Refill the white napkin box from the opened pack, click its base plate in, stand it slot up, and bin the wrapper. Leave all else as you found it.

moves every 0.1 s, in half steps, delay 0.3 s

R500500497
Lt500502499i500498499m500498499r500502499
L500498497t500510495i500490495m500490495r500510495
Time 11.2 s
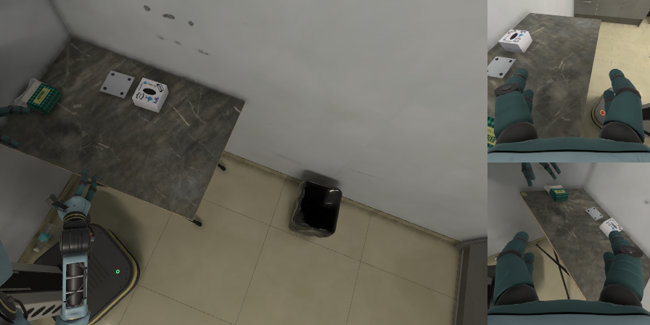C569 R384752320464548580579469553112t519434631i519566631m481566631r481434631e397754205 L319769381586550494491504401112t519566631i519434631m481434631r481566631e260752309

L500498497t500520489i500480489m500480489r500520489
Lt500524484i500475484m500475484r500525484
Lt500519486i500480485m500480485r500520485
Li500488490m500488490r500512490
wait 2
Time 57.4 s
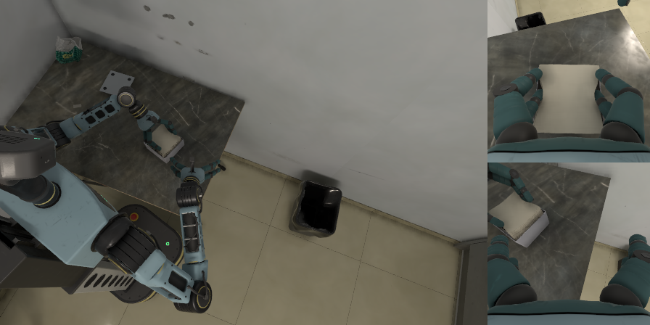C569 R476787357503564577600499497112t519413618i519587618m481589617r481413618e480765239 L442799387556571456438500421075t519546631i519454631m481454631r481545631e346774373

Lt500512500i500488500m500503502r500498502
L498494499t500520500i500476498m500487503r500513503
L498492499t500531491i500466490m500470494r500530494
L498490499t500538481i500460481m500455478r500545478
L493494502503500503500i500471483m500461478
L484498510506500508500m500476484r500523484
L476500516511500512500m500492493
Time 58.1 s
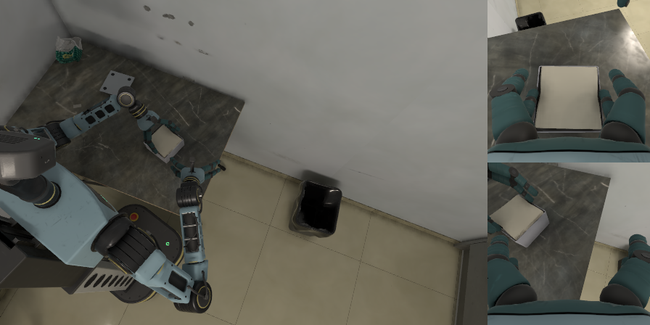C569 R476787357503564577600500497112t519413618i519587618m481589617r481413618e480765239 L442798387556571456438500421112t519571627i519429628m481436631r481565631e346774373

L472498521511500515500t500505496m500499499r500501499
L475496518510500513500
hold
hold
hold
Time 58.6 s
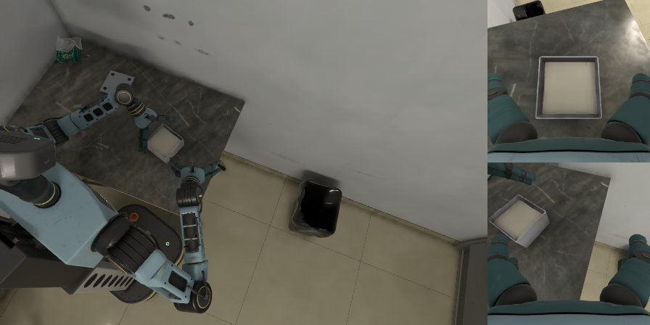C569 R476787357503564577600500497112t519413618i519587618m481589617r481413618e480765239 L438798390551577461439500421112t519592615i519406613m481405613r481594613e345773375

hold
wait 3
R498500499498500509500t500513508i500487508m500488507r500513508 L486502514499488504500
R500502500494500516500 L472506531498474509500
R499504502491502526500m500489507 L451510556494456516500
R500504503487502534500t500511507i500489507m500491506r500511507e522494521 L439514574492444522500
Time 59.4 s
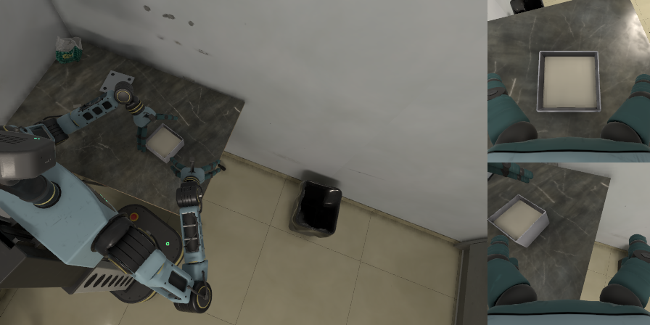C569 R476787357502564577600500497112t519413618i519587618m481589617r481413618e480765239 L437798391549579462439500421112t519593614i519406613m481405613r481594613e344772376

R499506504485502540500t500512506i500488506m500487508r500512506 L428516586491436526500
R500506503484502544500t500512504i500488505m500486506r500512505 L426516589493434528500
R499506502484502544500t500512502i500488503m500486504r500512503 L426518589493432528500
R499506502485502543500t500513500i500489501m500488501r500511501 L427518590493432528500
R499506502485502543500t500513500i500487500m500486500r500513500 L427518590493432528500
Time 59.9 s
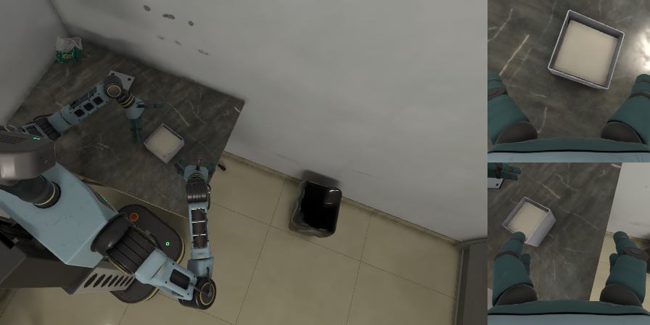C569 R475788357488569571597522495112t519433630i519569629m481572628r481431629e484764242 L425800405548584476472489405112t519593614i519406613m481405613r481594613e338771376

R500506503485502543500t500507500i500488500m500487500r500512500 L426516589493432528500
R500506503485502543500t500505500i500495500m500494500r500505500 L426516589493432528500
R500508503485502543500i500495500m500495500r500505500 L427516590493432528500
R499508502483502543500t500504501i500495501m500495501r500504501 L427516590493432528500
R499508502483502543500t500501500i500497500m500497500r500503500 L427516590494432529500
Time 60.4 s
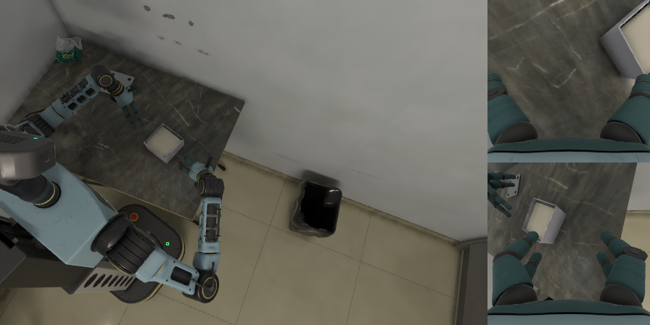C569 R475790358466569563585552489086t519449631i519552631m481552631r481448631e485765247 L409805425538592492525482405112t519593614i519406613m481405613r481594613e333769378

R499508502484502541500 L427516590494432529500
R500508503485504543500 L429516592493434528500
R500508503485504543500 L429516592493434528500
R500508503485504543500 L430516590493434528500
R499508502486502535500 L440514575495444525500
